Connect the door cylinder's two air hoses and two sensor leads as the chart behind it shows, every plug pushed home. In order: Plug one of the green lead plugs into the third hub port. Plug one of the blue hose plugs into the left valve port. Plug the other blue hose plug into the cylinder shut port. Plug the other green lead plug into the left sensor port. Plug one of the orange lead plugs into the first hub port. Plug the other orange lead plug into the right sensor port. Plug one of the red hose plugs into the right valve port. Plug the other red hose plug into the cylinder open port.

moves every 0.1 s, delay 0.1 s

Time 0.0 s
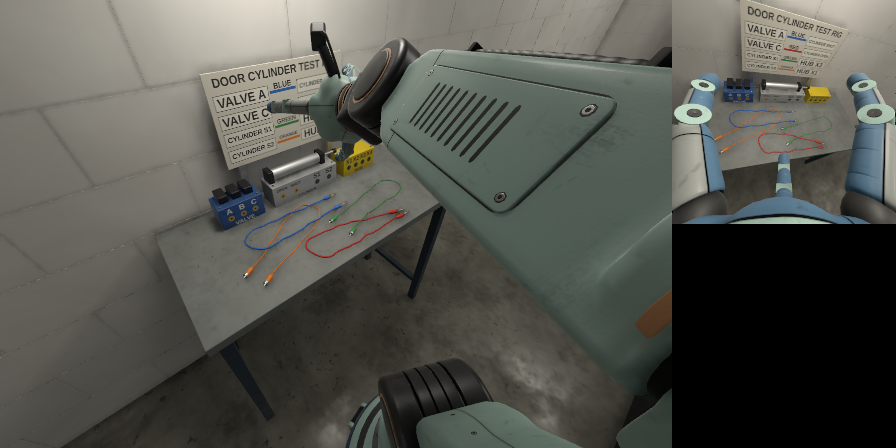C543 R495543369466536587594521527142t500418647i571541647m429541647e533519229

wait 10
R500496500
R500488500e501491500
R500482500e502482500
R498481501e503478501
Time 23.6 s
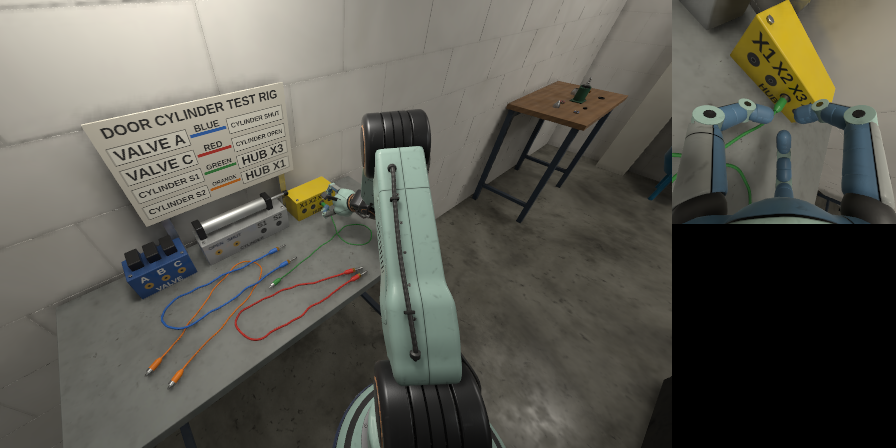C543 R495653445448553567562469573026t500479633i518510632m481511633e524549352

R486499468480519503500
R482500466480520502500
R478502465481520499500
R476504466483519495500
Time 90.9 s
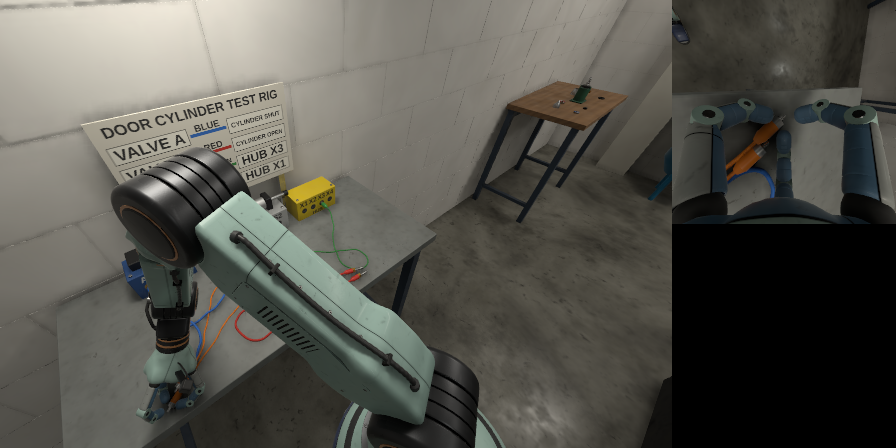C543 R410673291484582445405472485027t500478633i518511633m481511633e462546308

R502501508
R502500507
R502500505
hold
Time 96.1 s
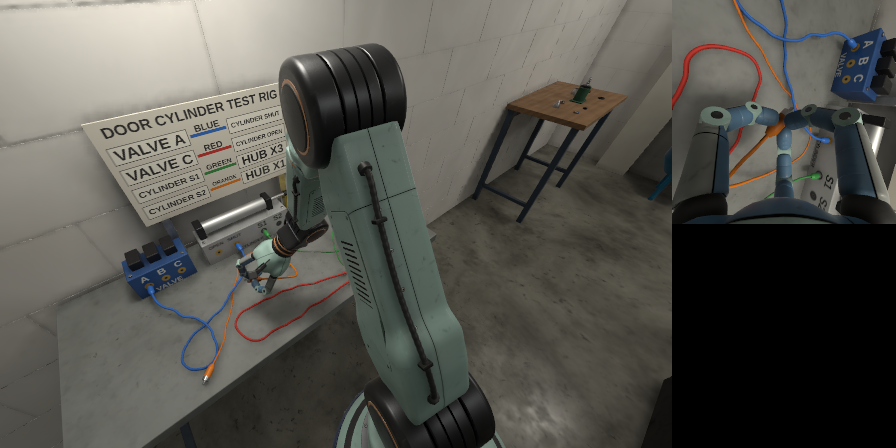C543 R447648361436577498458467585010t500485633i508504630m487508633e502525320

R524500545502519501500
R524502545502518501500
R524502545502518501500
R523503545502518501500i500500501m506492494
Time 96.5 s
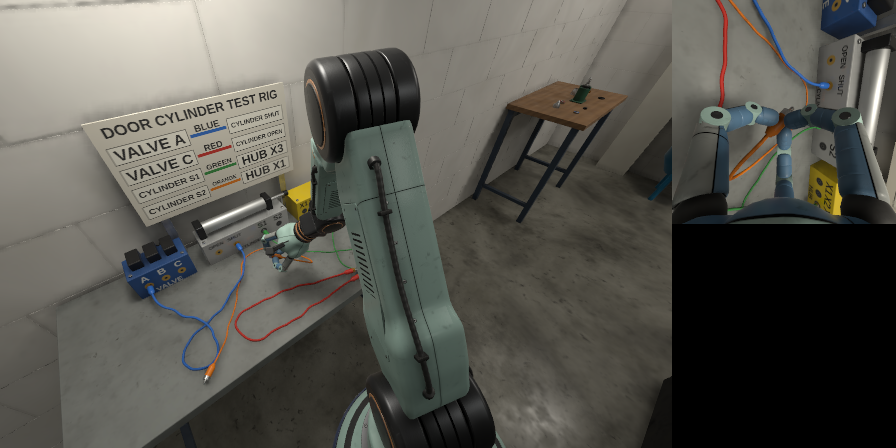C543 R458648382437575518485465593010t500485633i508504630m487508633e507527325

R522505546502518502500
R522506547502517502500
R521507547502516502500
R519509546502516502500
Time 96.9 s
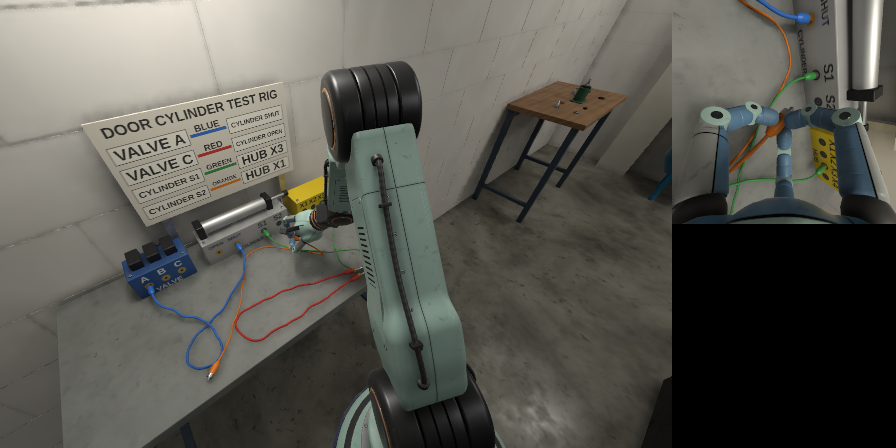C543 R468651403442573535510464593010t500485633i508504630m487508633e511531332

R518511546502516503500
R515512544502515503500
R512513541502514503500
R508514536501512502500i501500501
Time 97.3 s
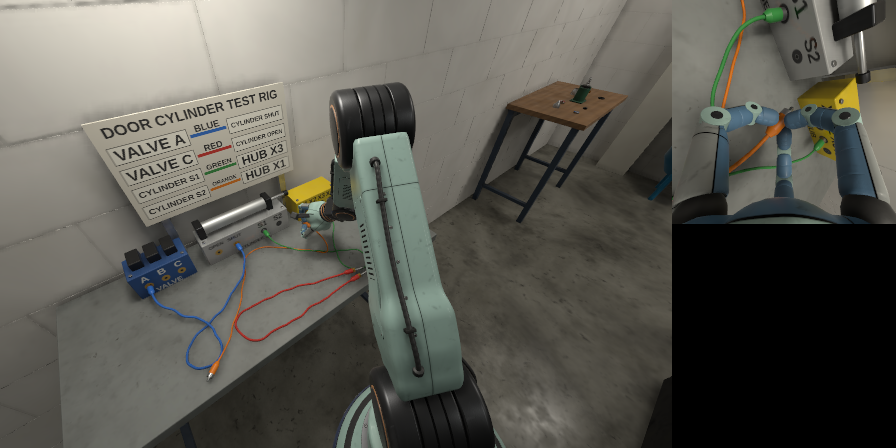C543 R476655423448570549532463587010t500485633i508504630m487508633e513539341

R506514532501511502500
R503514528502508502500
R500514523502505502500
R498511516
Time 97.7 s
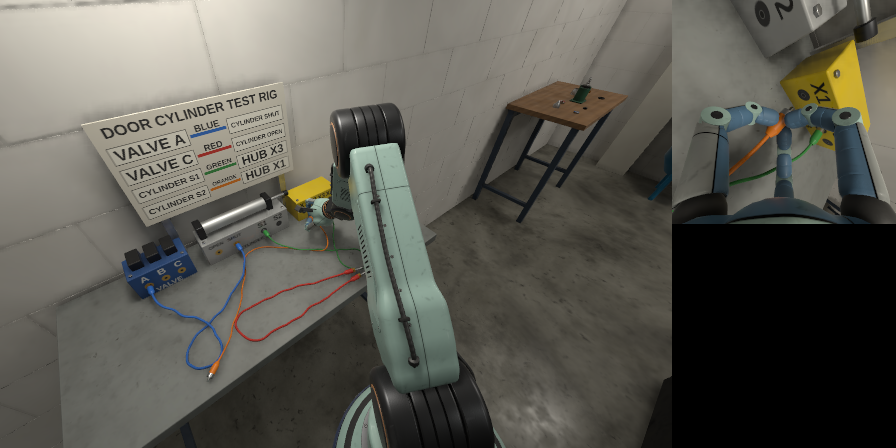C543 R479662437453568557546463581011t500485633i509504631m487508633e513548349

R498507509
R498503504t500505497i502501502m504494496
R499501501501500500500
hold
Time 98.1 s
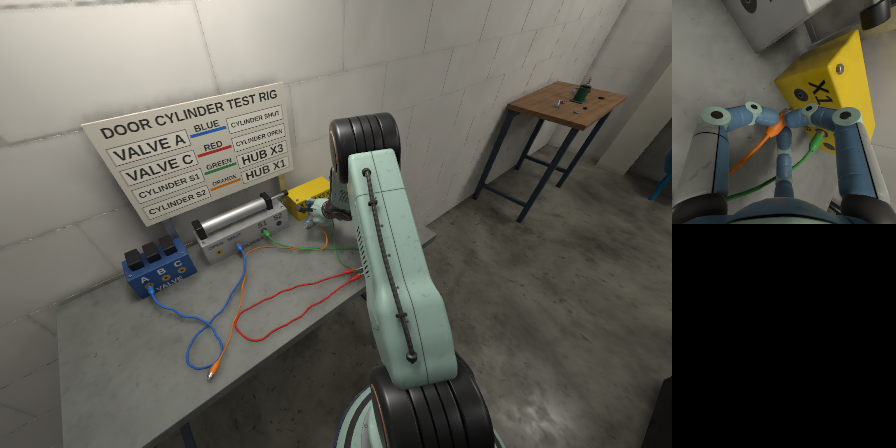C543 R478664440453567558547463580011t500485633i510505631m487508633e512552352

Ri501501500m505494495
hold
hold
Ri496499497m505495496
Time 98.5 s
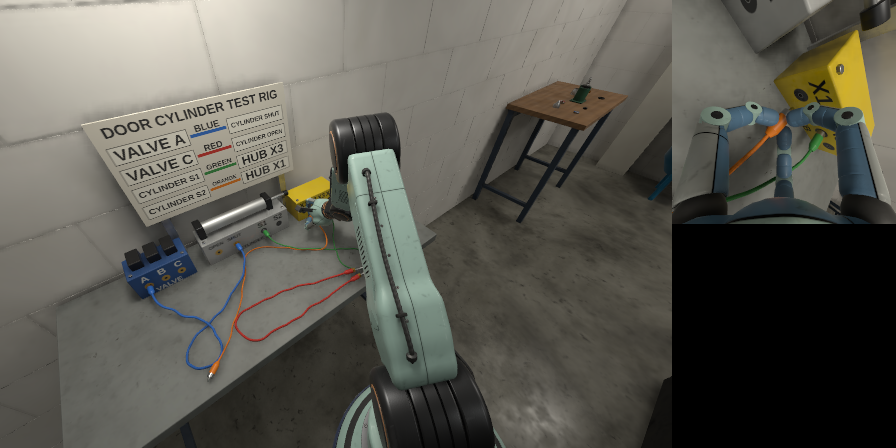C543 R478664440453566558547463580012t500485633i511506632m487508633e512552352

Rt500503498i498500499m503497498
hold
Ri501500501m503496497
R500500501t500504497i500499500m504495496
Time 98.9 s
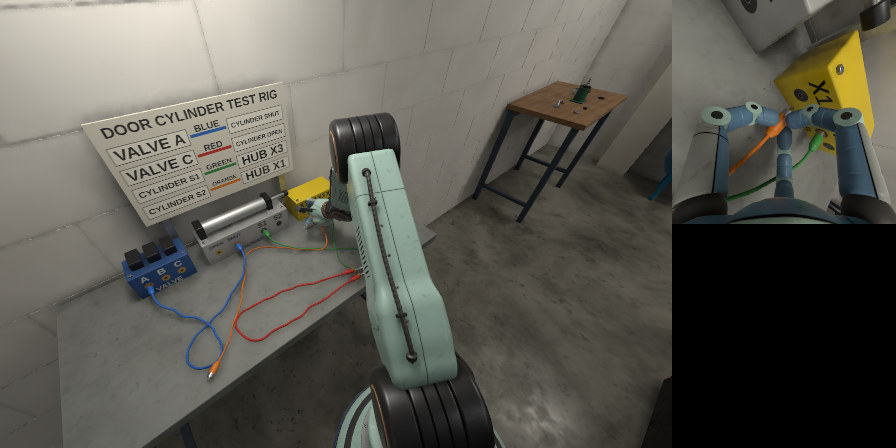C543 R478664440453566558547463580011t500485632i509506631m487508633e512552352

R498500502
R496501504
R494502507
R493503509500499499500
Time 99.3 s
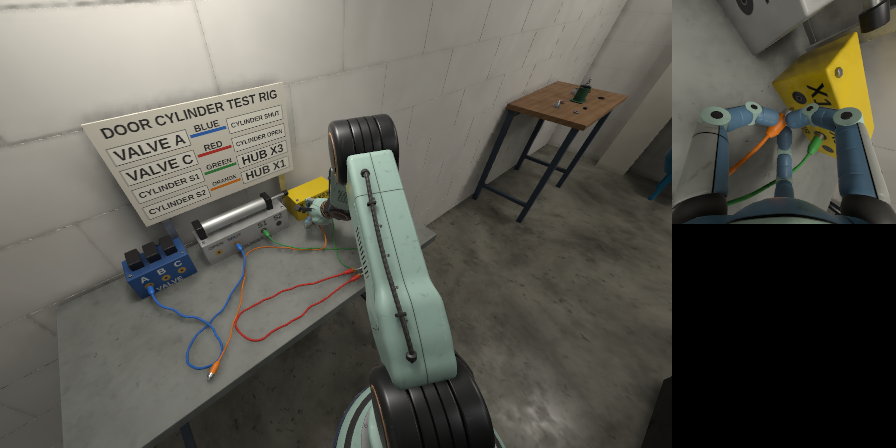C543 R477664441453566558547463580011t500485632i509505631m487508632e512553352

R493502509
R495501508
R497500505
R498499503
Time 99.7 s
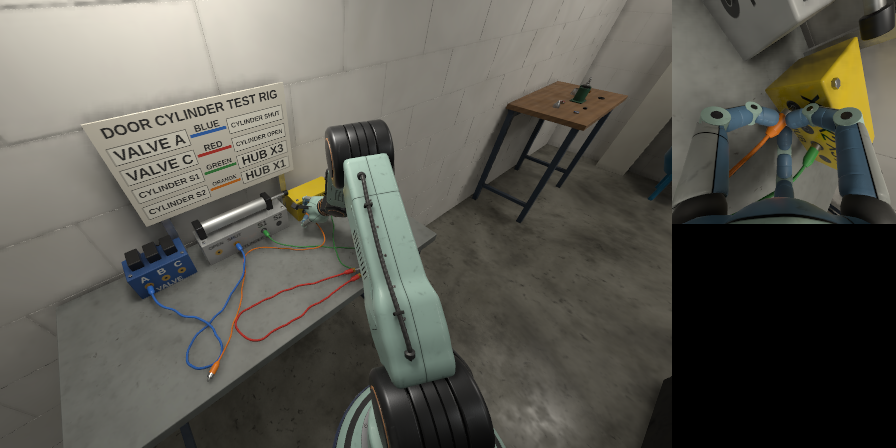C543 R474665445453567558546462581011t500485632i509505631m487508632e511556354

hold
Rt500506496i500499500m506494495
R499500501i500499500
Rm507493494
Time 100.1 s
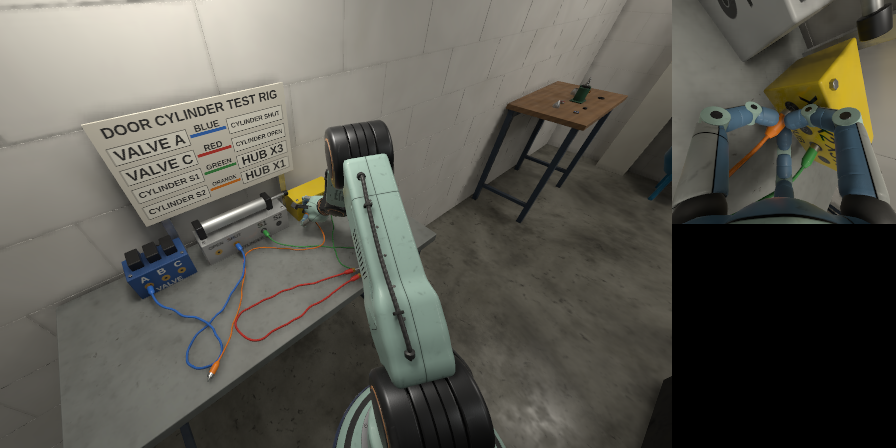C543 R474665445453567558546462581010t500485632i508504630m487508632e510556354

hold
hold
R499500501501500501500t500508495i498498499m508492493
R499499501502500502500t500511492i493495495m513489488
R498498501503500503500t500513491i492494494m515488487
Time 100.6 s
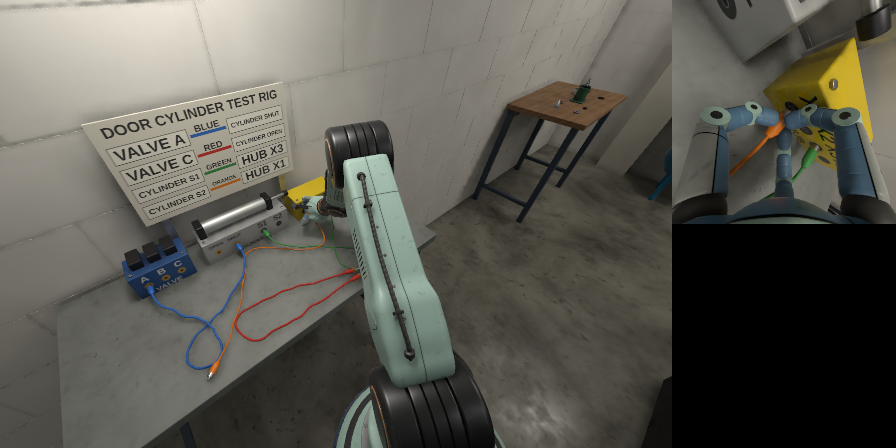C543 R474665445452566558546462580010t500485632i508504630m487508632e510556354

R498498502505500504500
R498498503506500504500i495497497m515488486
R498498503505500504500i496498499
R497498503504500503500
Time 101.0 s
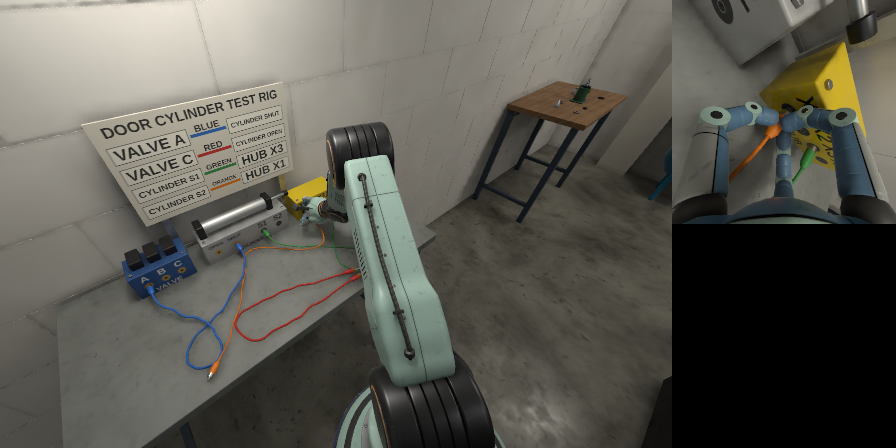C543 R474664446449559562548459578008t500485633i505502627m487507632e511557355

R497498504503500502500
hold
R498499503i498499500
hold
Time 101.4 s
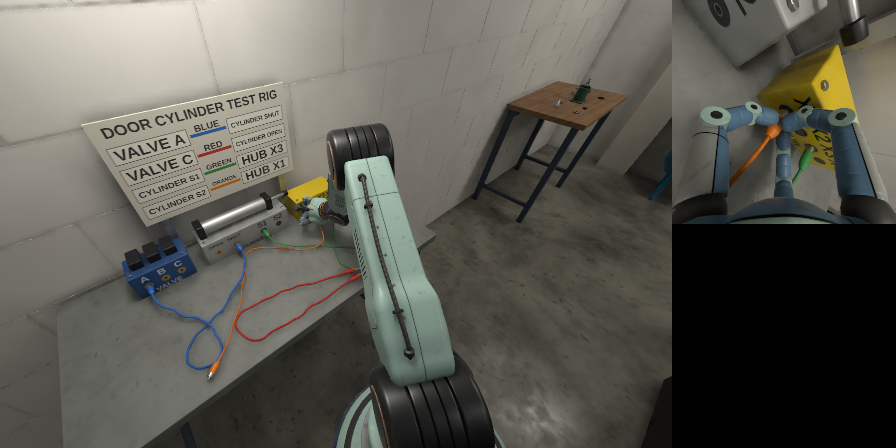C543 R473664446448556564549459576008t500485633i505502628m486507632e511558355

hold
R500500501500500500500t499513489i499499501m516488485
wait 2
R499500501t499514489i500500502m516487484
R500500500
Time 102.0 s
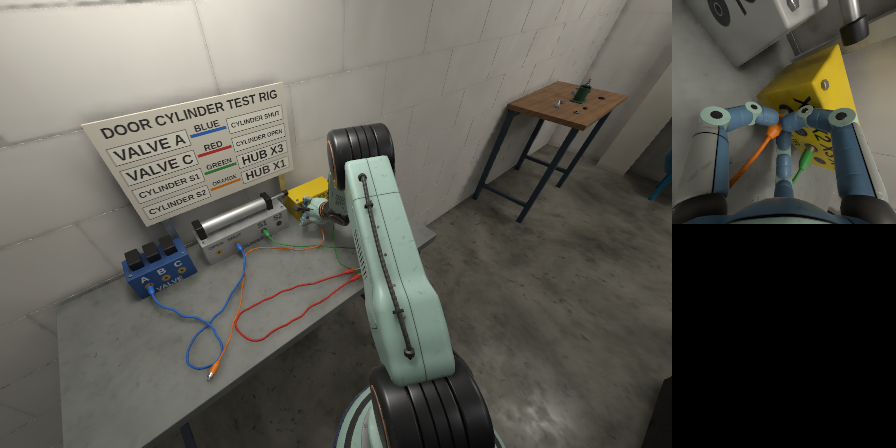C543 R474664446448557564549459577008t500485633i505502628m487507632e511558355

hold
hold
hold
Rt500510492i500500501m512490490
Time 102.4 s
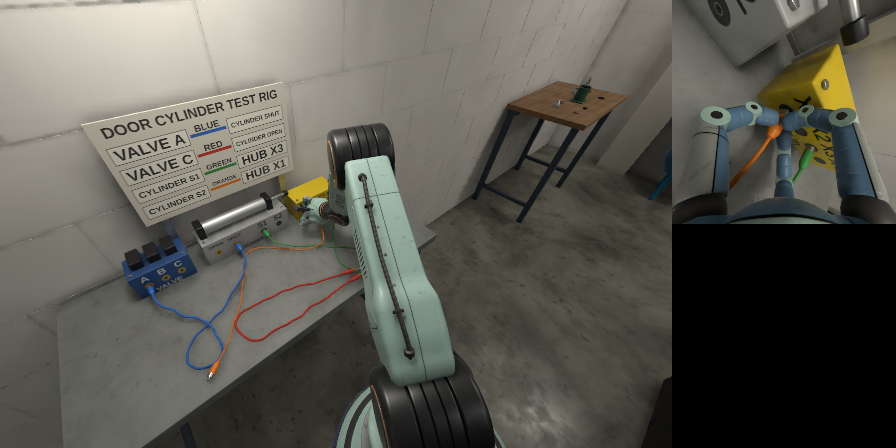C543 R474664446448556564549459577008t500485633i506502629m487508632e511558355

Rt500503498m504497497
Rt500499500i501501500m499500500
Rt500496500i503502500m497502500
Rt500495500i504502500m496502500
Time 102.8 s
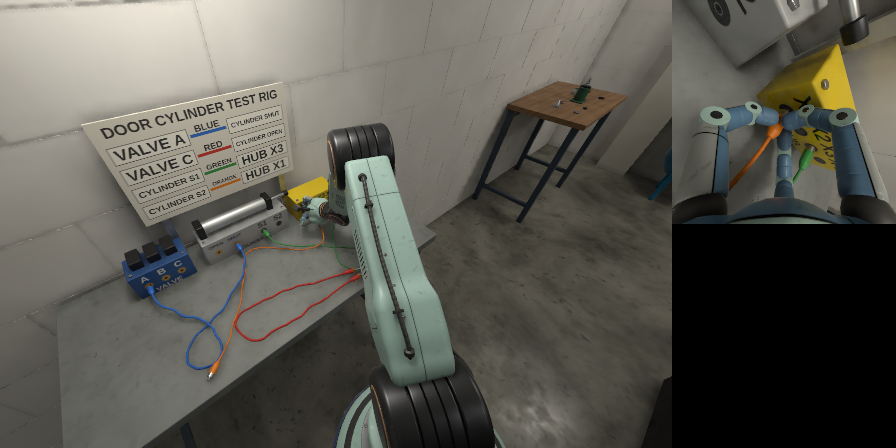C543 R474664446448556564549459576010t500484633i507503629m487508632e511558355

hold
Rt500499500i505503501m499500500
Rt500501500i505504502
Ri505504502
R501501498503500503500i505504503
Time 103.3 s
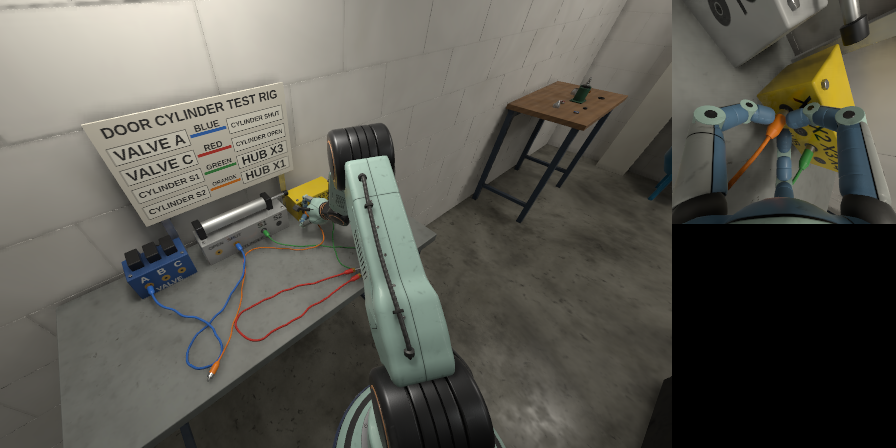C543 R474664446448556564549458577018t500480633i511505630m484509632e511558355

R503503496507500506500
R507505492509500507500
R509505490510501508500
R508504491509501507500
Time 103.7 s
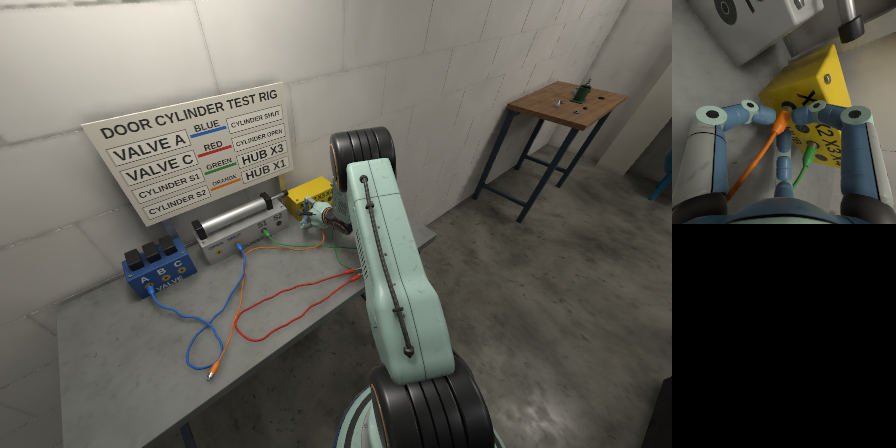C543 R475665444444547568552456573021t500481633i516509632m484509632e513560356

R506503494507500506500
R504503496504500503500
R501501499502500501500
hold
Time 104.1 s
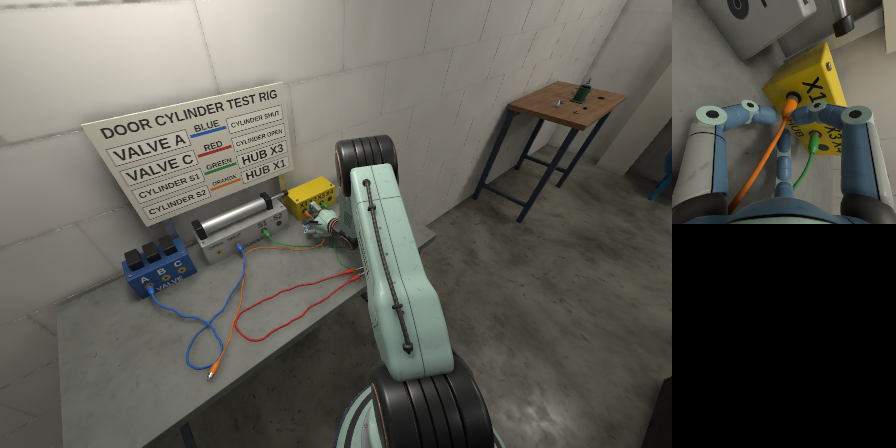C543 R478666441441535573557453568021t500481633i516509632m484509632e515565359

Rt500506500i496498500m504498500
R500500500
Ri496498500m504498500
Rt500504500i496498500m504498500
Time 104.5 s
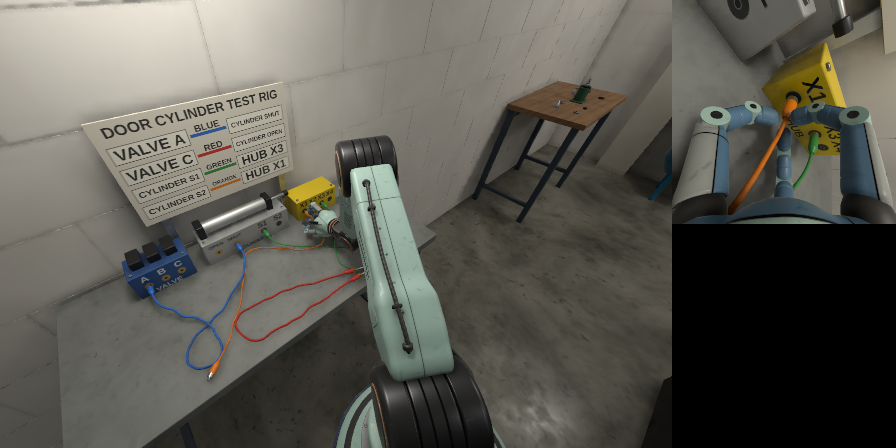C543 R478666441441534573557453567015t500485633i514508633m486508632e515565359

Rt500504500i496498500m504498500
Rt500504500i496498500m504498500
Rt500505500i500499500m504497500
Rt500505500i500500499m504497500
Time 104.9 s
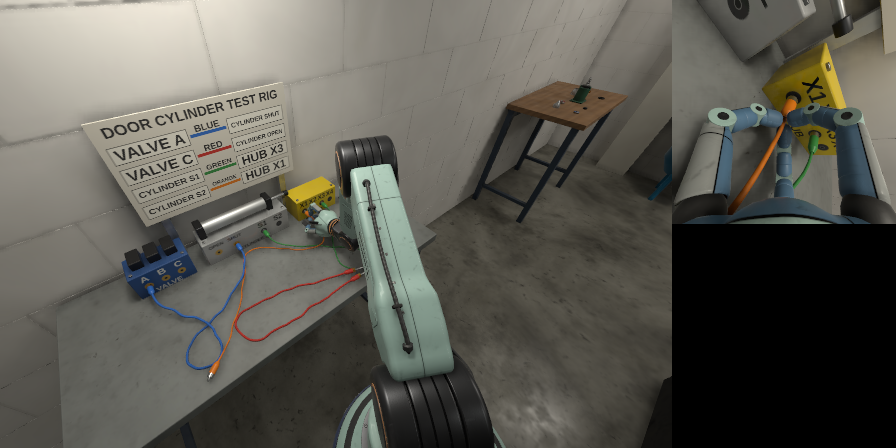C543 R478666441441534573557453567006t500490633i510506633m490506633e515565359

Rt500505499m504497500
Rt500500499m505497499
Rt500504497i496497498m504497497
Rt500505496i495497497m506496495
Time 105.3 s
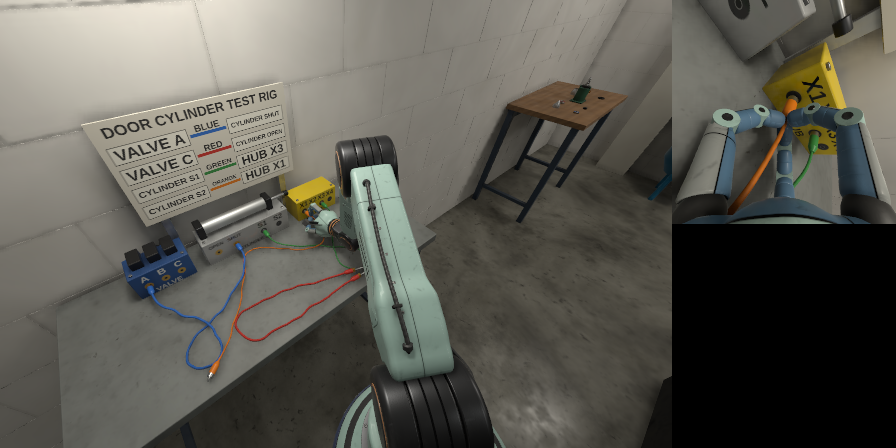C543 R478666441441534573557453567004t500492634i511507632m493505634e515565359

Rm505497496
R499499501
R498497502
R497498503
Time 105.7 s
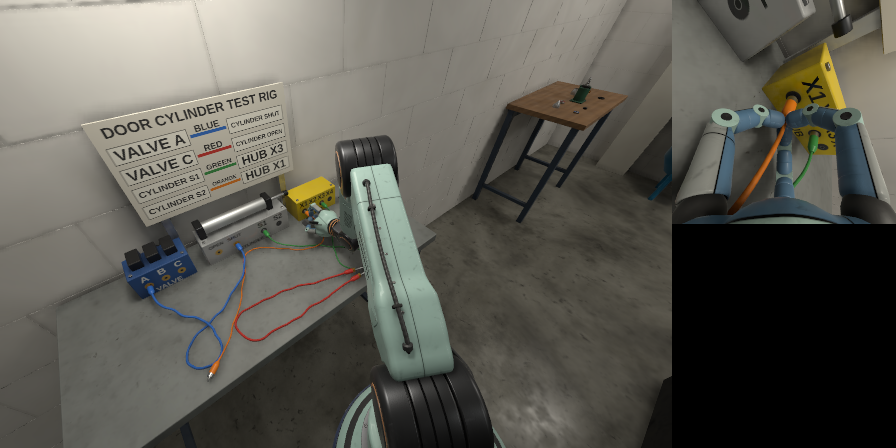C543 R478666441441534573557453567002t500492633i509506632m493505633e515565359

R495499505
R494500507
R493501508
R492501509
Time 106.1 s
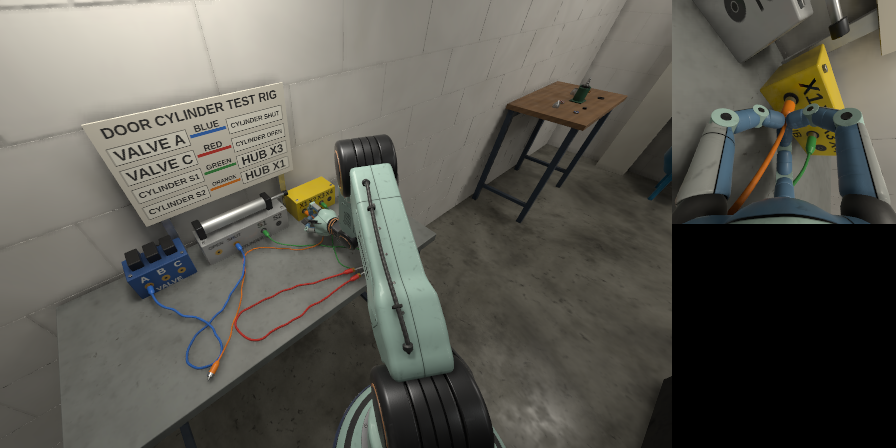C543 R477665442441534573557453567003t500492632i509506631m493505632e514564359

R491501509
hold
hold
hold
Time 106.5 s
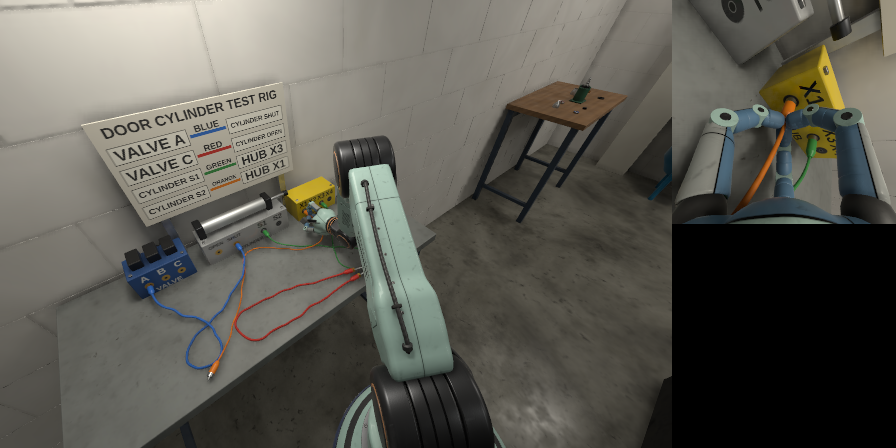C543 R476665443441534573557453568003t500492632i509506631m492504631e513565359

R495500506t500503498i498498499m504498498
R495500505t500496500i503501501m497502500
R496500504t500489500i508504502m491505501
R498500502t500488501i509505503m490507502
R502500498t500490500m491506501
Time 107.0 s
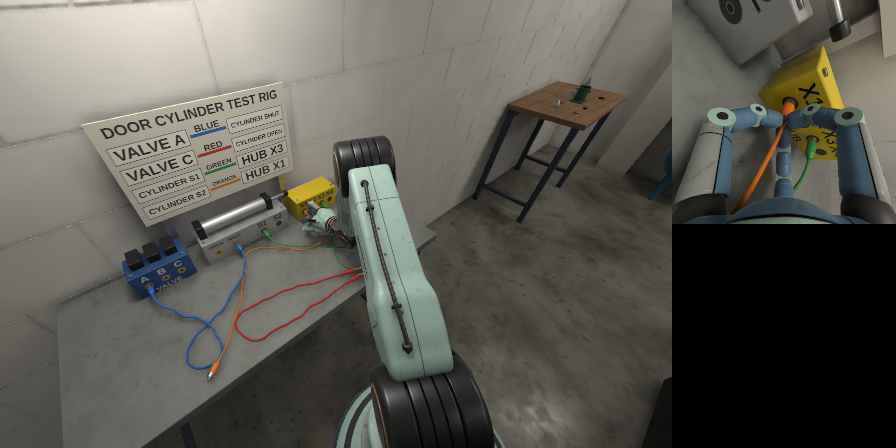C543 R476665443441534573557453567009t500488632i511507631m489506631e513565359

R504498496t500496500
R504495494i502501500m498501500
R505491493
R508483490
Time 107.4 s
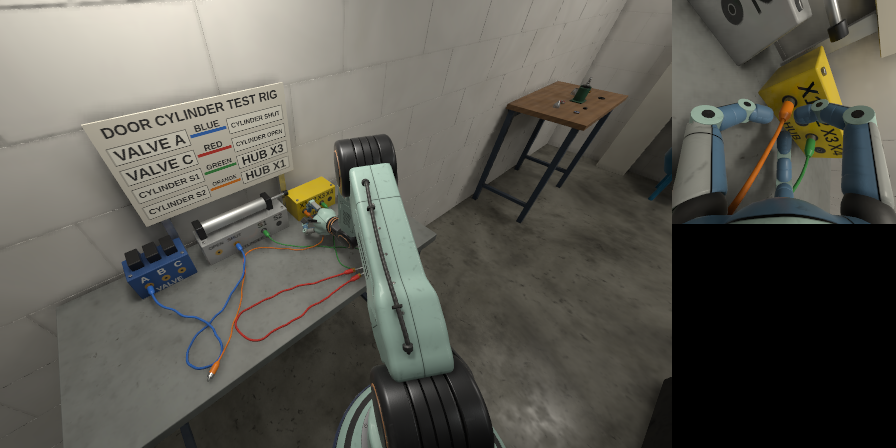C543 R477664441441534573557453567027t500478633i518510633m481511632e514564358

R510479486
R508480482499496499500
R504485477498492497500
R498490467496486496500
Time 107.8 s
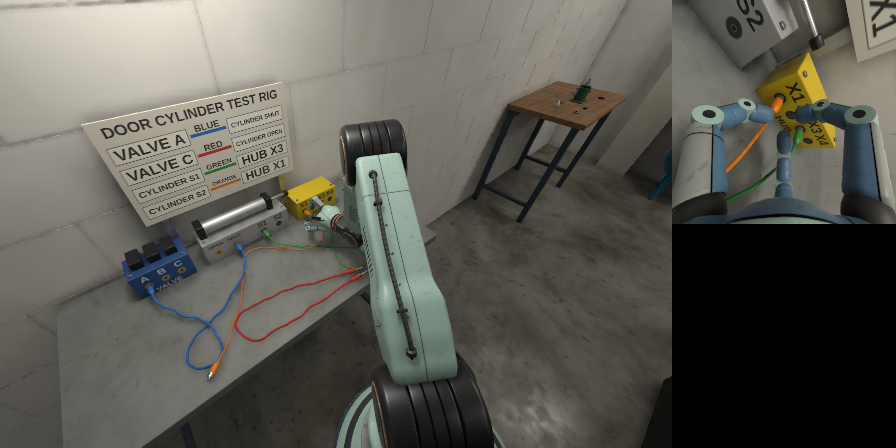C543 R481656435440535572555453569027t500478633i519511633m481511632e517555354

R492493457495481495500
R486495451495478494500
R481498449495477494500
R479500450495477494500
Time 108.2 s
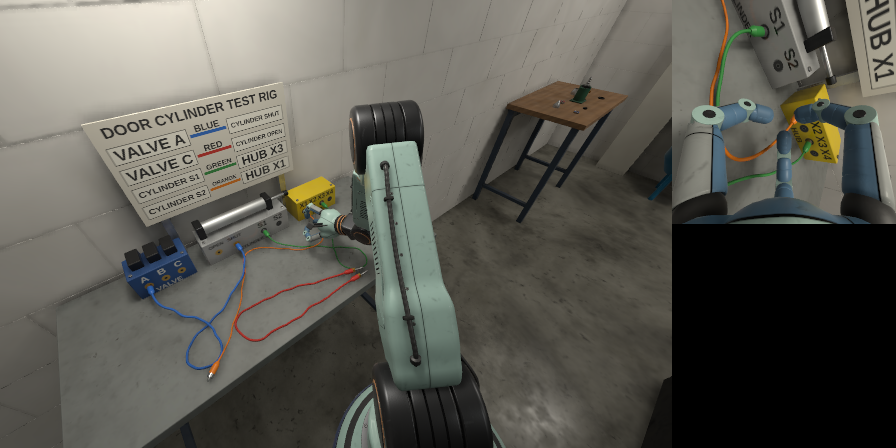C543 R477653417427544553532454583027t500478633i519511633m481511632e520546349

R477501450495477494500
R476501451496476495500
R474502451497475495500
R473503452498475494500
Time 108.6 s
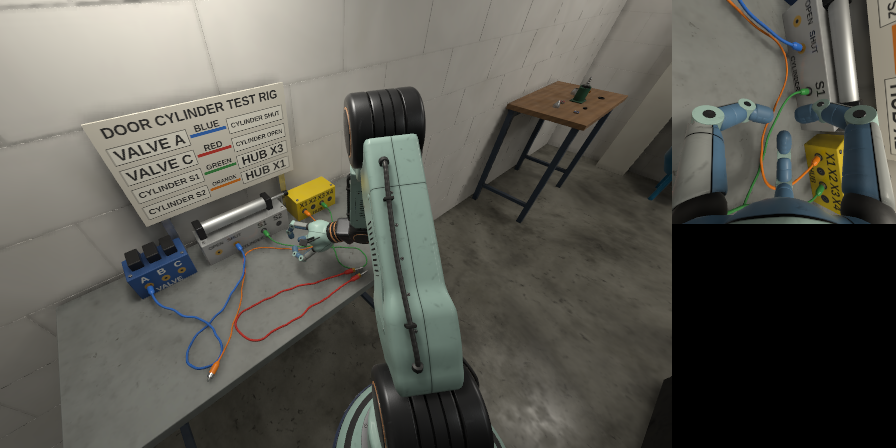C543 R467653394419553524499458591027t500478633i519511633m481511632e517540344

R473504451498474494500
R473504451499473494500
R473504453500472494500
R473504455501471494500
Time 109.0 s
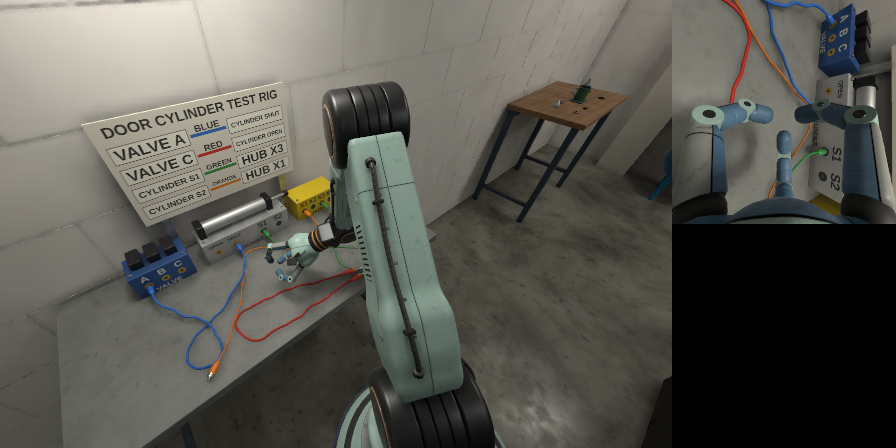C543 R456655372421561492462461584027t500478633i519511633m481511632e510538340

R474505456502471494500
R475505457502471494500
R476504460503472495500
R478505462504472495500
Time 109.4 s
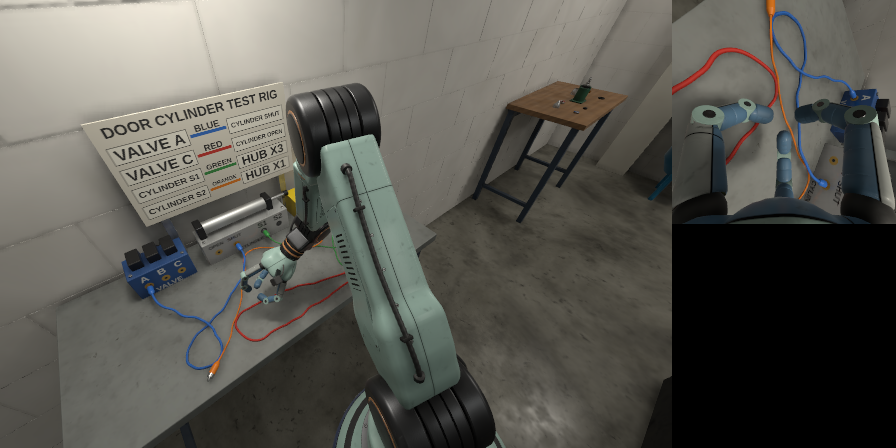C543 R445657352437568463427464558027t500478633i519511633m481511632e499538335

R479505464505472495500
R480505465506472495500
R482505467507472496500
R485504471507474497500
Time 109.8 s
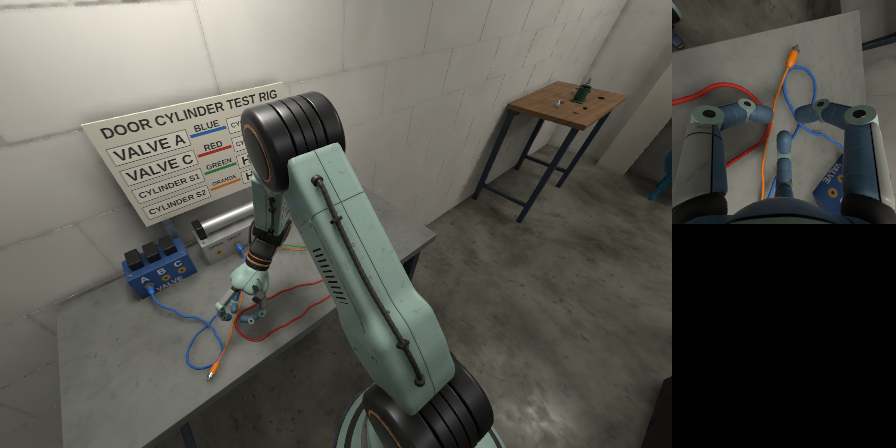C543 R436659335462576447407467519027t500478633i519511633m481511632e487539329

R487504474506477497500
R489504478503484498500
R491503483501492499500
R495501490500497499500
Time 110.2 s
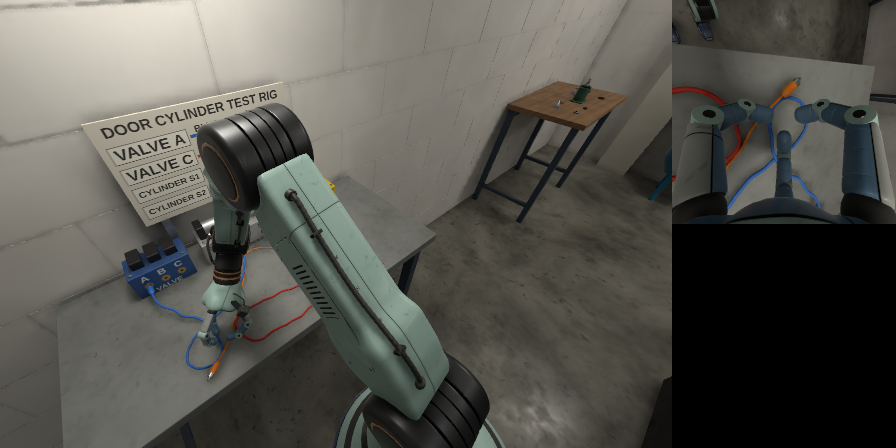C543 R431662323484582445405471485027t500478633i519511633m481511632e478540322

R499500497
hold
hold
hold
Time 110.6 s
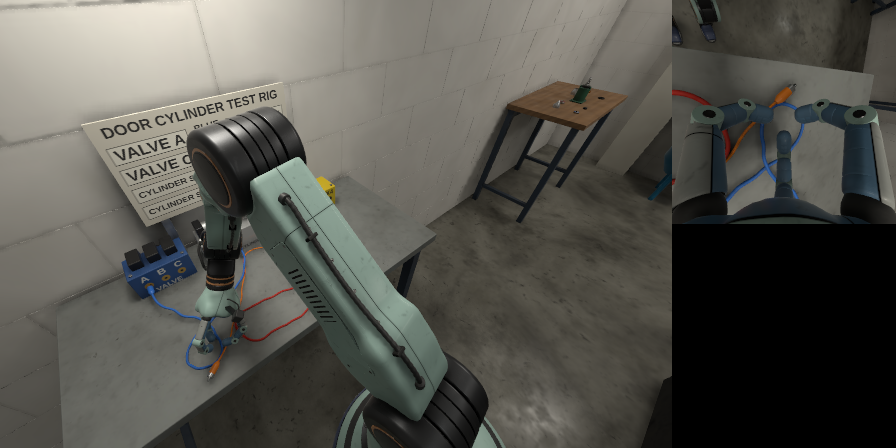C543 R430662321486582445406472482027t500478633i519511633m481511632e477540321

R499502495
R497504489
R495507481500500501500
R494510474
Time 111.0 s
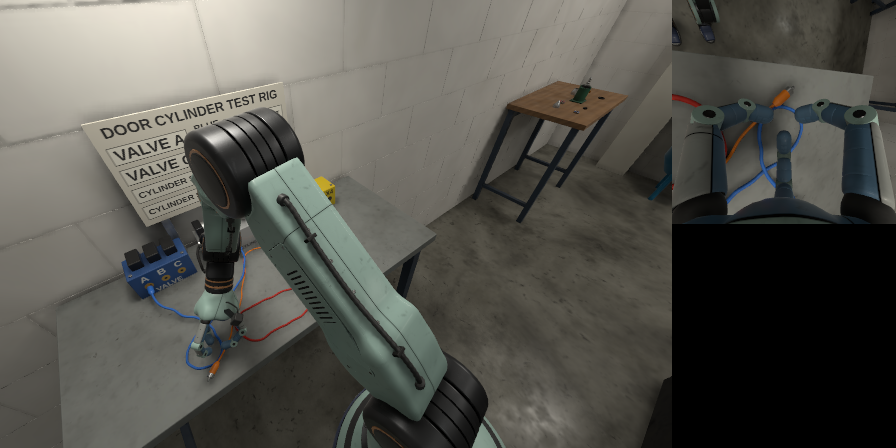C543 R429663318486582445406472482027t500478633i519511633m481511632e476540320

R494511470
R494510471
R494510475
R496511480
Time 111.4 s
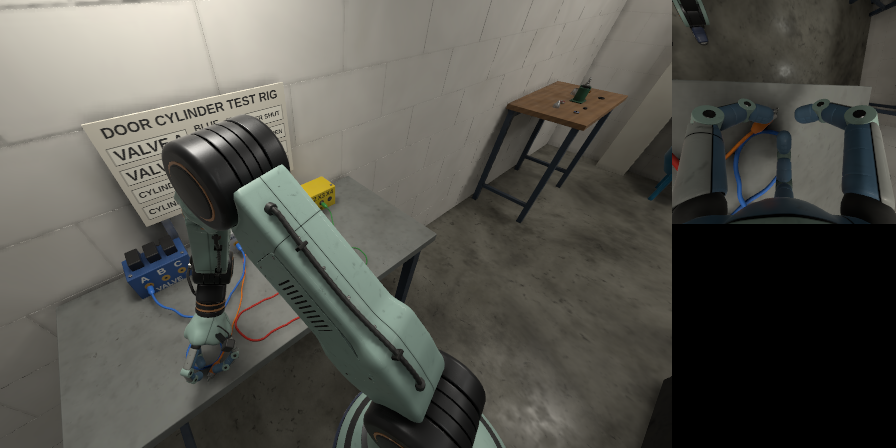C543 R426667306486582445406471482027t500478633i519511633m481511632e472541315

R497511487
R499510495
R500508501
R501505504
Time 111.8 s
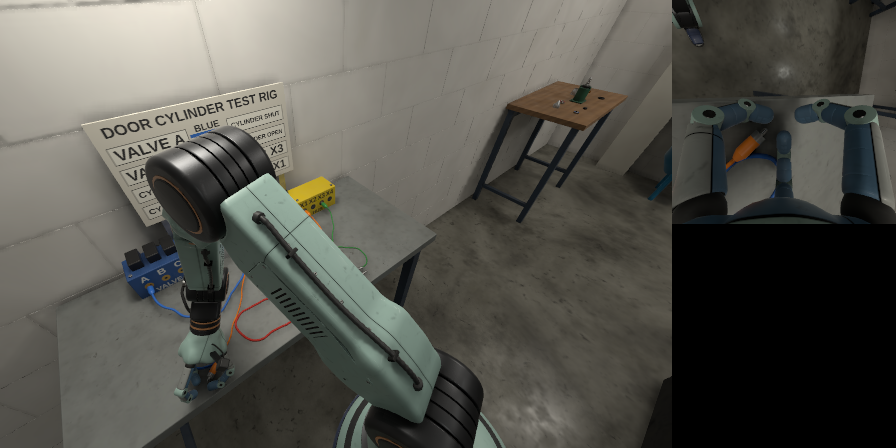C543 R425672300486582444406471482027t500478633i519511633m481511632e468543314

R502502508
R503500511
R504500512
R503500512
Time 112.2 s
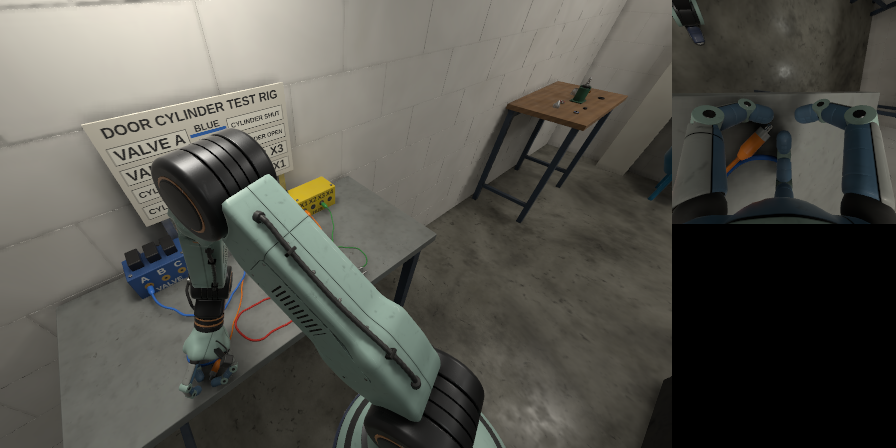C543 R426673303485582444406471482027t500478633i519511633m481511632e468545316

R503500512
R503501512
R502501509
R501500506
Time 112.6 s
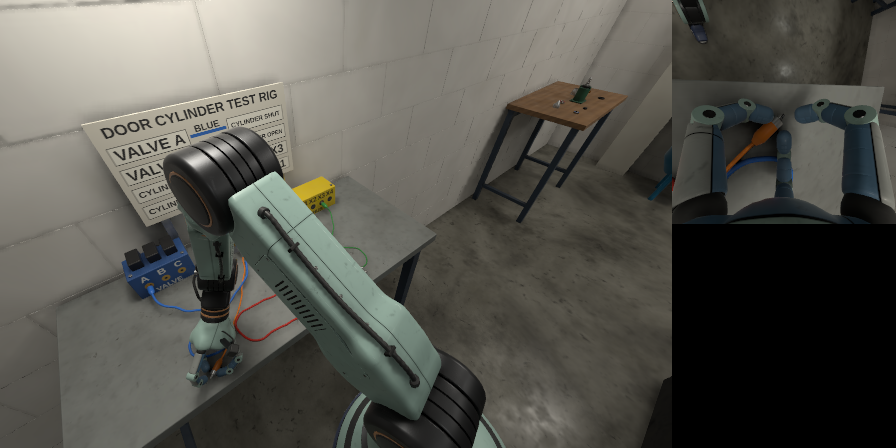C543 R427673308485582444406471482027t500479632i519511633m482511632e470545319

hold
Rm500499501
hold
hold
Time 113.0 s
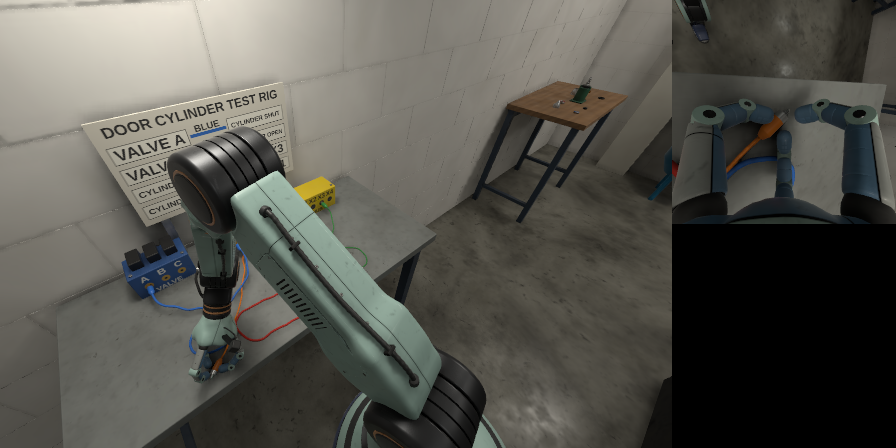C543 R427673310486582445406471482027t500479632i519511633m482511632e470546320

hold
R502500502500501501500m499500500
R503500504
R503500504
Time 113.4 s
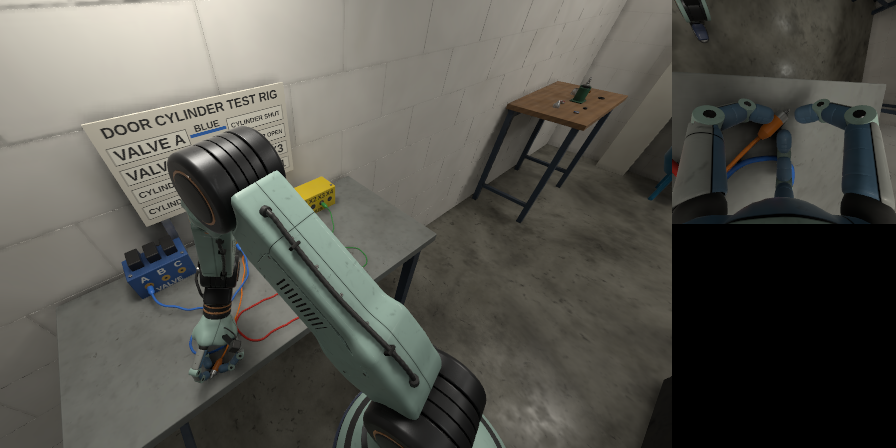C543 R428673310485582445406471482026t500479632i519511633m482510633e470545320

R503500503
R502500502
Rt500500501
hold
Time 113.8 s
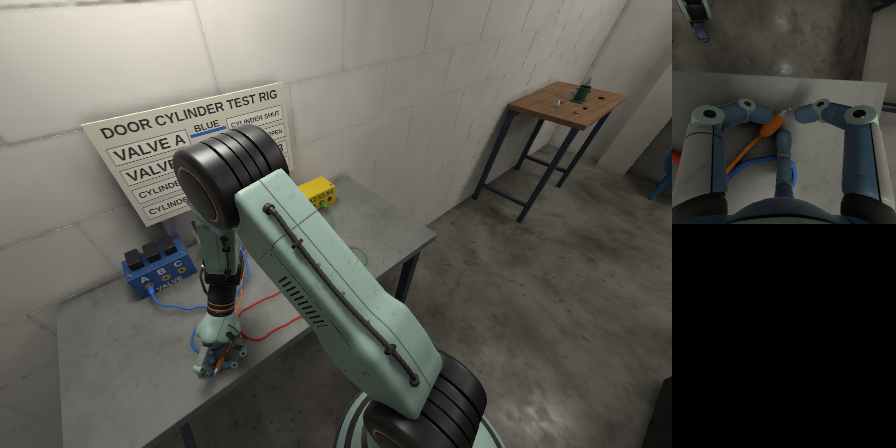C543 R429673312484582445406470483027t500479632i519511633m482511633e471545321

hold
Rm499500499
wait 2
R502501502t500500499
R504501503t500505500i495497500m503498501
R504501502t500505500
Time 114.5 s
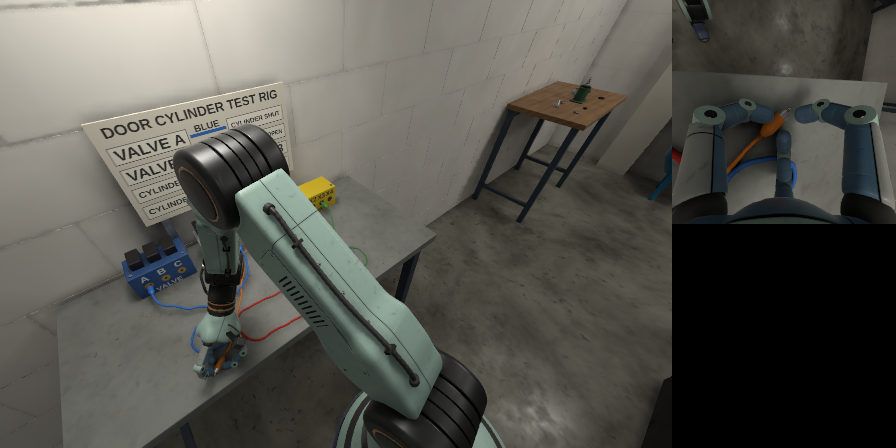C543 R429673312484582445406470483026t500479633i519511633m482511632e471545321

R502502501m503498501
Rt500504500i495497500m504497500
Rt500504500i495497500m504497500
Rt500504500i498499500m504496500
